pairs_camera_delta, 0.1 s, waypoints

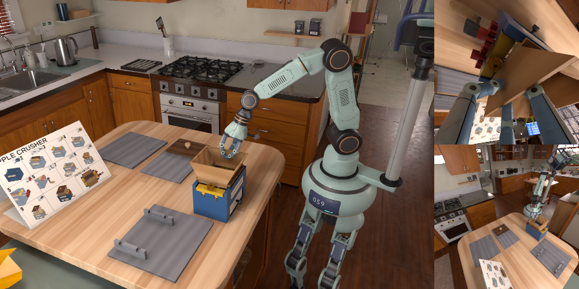R 40 44 1385, -36 88 32, -36 19 -91, 1, tips 0 -13 146, 6 4 146, -4 4 147. Base. Camera 1845, -1 -87 -50

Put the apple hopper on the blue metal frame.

position x=+1 y=+1 z=+0 rotation rx=-0.1 ry=-0.2 rz=+0.3 grip=+18 thumb thumb_x=+0 thumb_y=+20 thumb_z=-11 index index_x=-24 index_y=-15 index_z=-20 middle middle_x=+25 middle_y=-16 middle_z=-22 | base forward=+0 left=+0 turn_left=+0.0
